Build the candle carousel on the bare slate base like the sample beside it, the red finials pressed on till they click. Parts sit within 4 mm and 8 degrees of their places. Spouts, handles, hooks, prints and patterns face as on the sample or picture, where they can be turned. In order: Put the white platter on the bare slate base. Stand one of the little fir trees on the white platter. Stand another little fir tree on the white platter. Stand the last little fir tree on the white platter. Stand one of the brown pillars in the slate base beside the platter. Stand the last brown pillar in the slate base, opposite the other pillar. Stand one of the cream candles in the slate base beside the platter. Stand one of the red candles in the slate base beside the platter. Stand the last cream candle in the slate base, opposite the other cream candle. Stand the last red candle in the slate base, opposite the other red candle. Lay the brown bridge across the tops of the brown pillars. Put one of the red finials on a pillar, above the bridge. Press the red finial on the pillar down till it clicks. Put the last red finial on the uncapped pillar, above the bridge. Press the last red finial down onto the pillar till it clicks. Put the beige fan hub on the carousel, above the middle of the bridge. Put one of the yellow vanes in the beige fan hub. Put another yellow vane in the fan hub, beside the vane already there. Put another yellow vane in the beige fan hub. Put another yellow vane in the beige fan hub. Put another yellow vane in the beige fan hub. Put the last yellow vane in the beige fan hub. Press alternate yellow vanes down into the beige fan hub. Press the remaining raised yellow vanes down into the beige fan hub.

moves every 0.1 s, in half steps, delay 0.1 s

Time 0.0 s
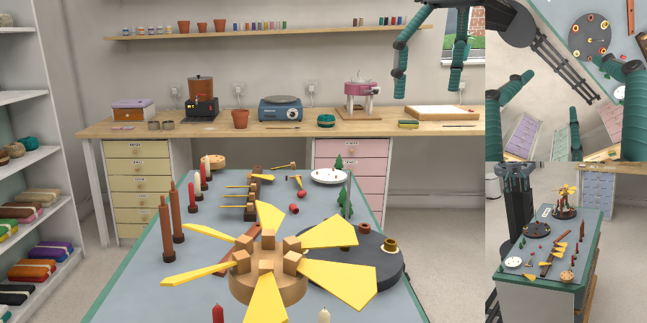C519 R575528391500600500400500509128e602437342

hold
B502500503
B506500509
B513500518
B519500528
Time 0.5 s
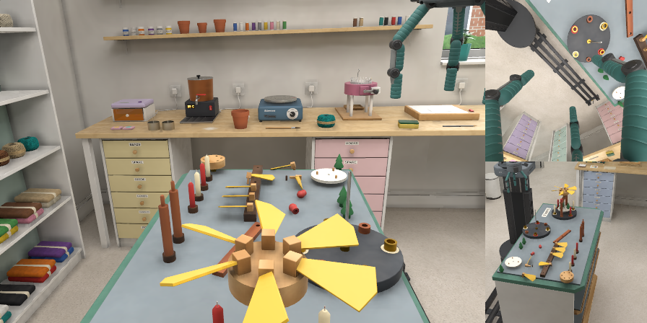C519 R573527392500600500400500507128e601437342

B526499537
B532498546
B538497553
B543495559
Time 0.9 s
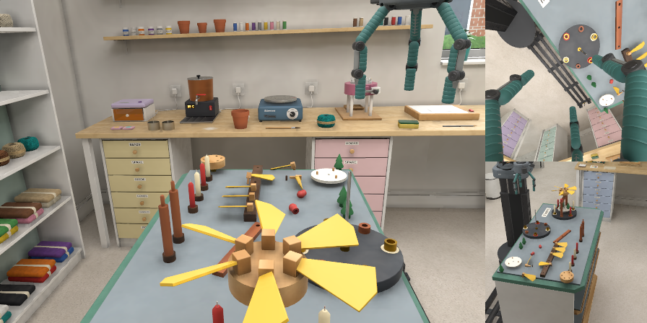C519 R558528396500600500400500495128e593437349

B548492565
B552489571
B555485575
B557481577
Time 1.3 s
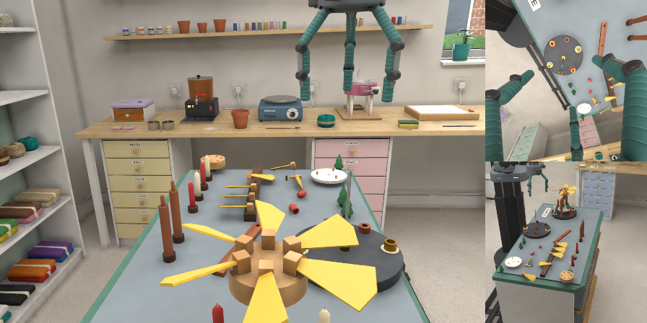C519 R535528400500600500403500475128e579437361

B558477579
B557474580
B555471581
B552467580
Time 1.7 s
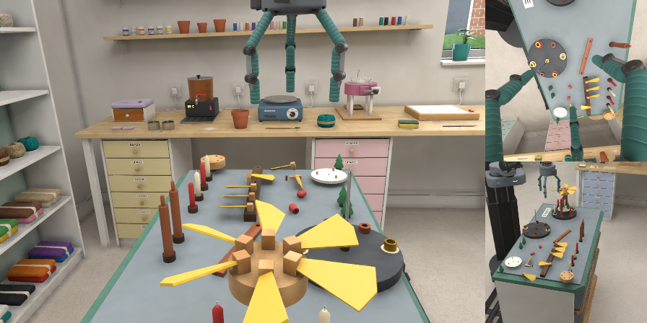C519 R512528401500600500414500450128e562437375

B548465577
B543465572
B537466568
B532468562
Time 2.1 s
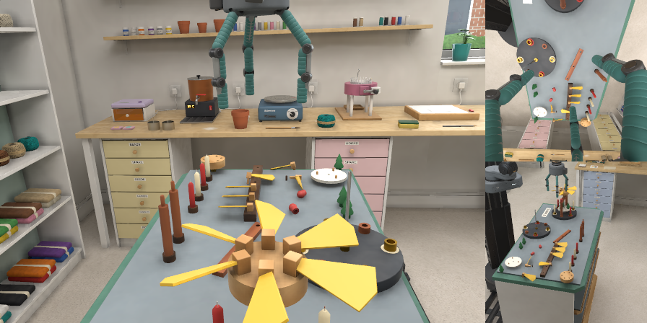C519 R500528396500600500427500432128e554437382

B527470556
B521472549
B517477541
B514482533
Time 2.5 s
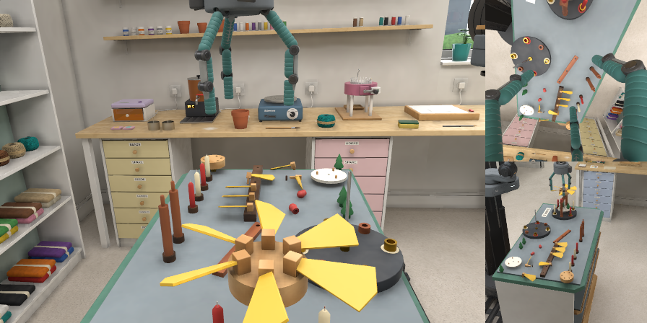C519 R496528390500600500437500422128e552437384

B508487523
B504491514
hold
hold
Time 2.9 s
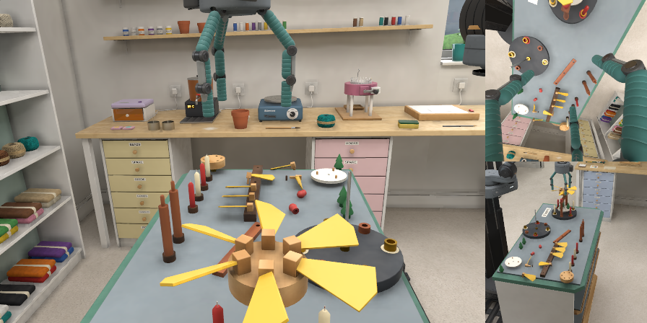C519 R495527387500600500442500418128e551437385

hold
hold
hold
hold
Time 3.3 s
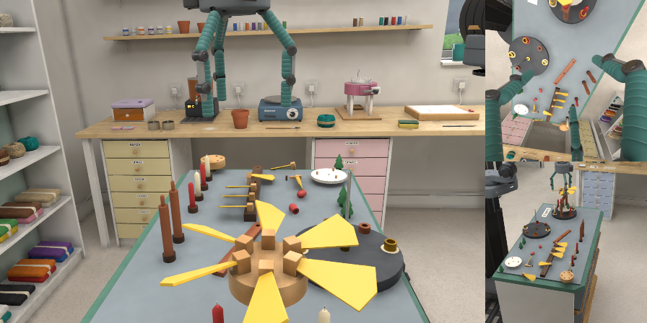C519 R494528387500600500442500418128e551437385

R500506500
R500518500e500518500
R500534500e500536500
R500546500e500544500
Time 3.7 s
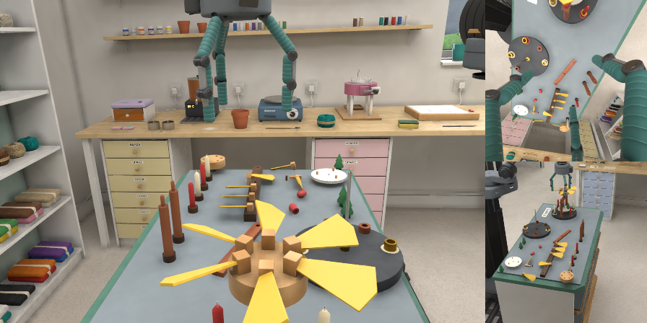C519 R495532387500600500442500418128e551441385

R500554500e497544499
R498548501e497542499
R500540500e500540500
R500536500e501540502
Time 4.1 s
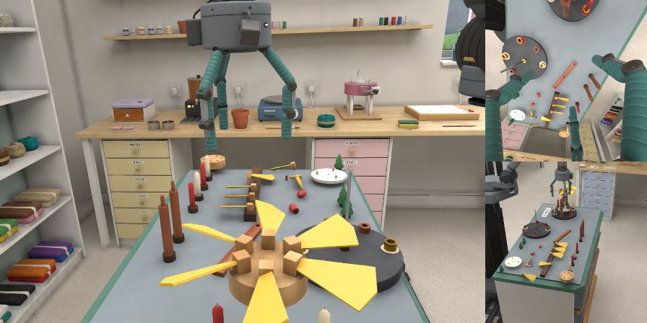C519 R494542387500600500442500418128e550450385

R500534500e503540501
R500526500e504536500
hold
hold
